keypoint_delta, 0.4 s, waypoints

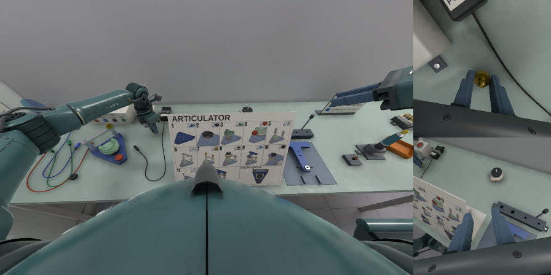R 353 223 303, -46 71 53, 76 0 65, 30. L -261 511 450, -1 100 0, 73 1 -68, 24. Base. Head 0 52. Camera 541, 0 79 61, 100 0 0

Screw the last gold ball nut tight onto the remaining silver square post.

R500500500 L435446463505500516494500481
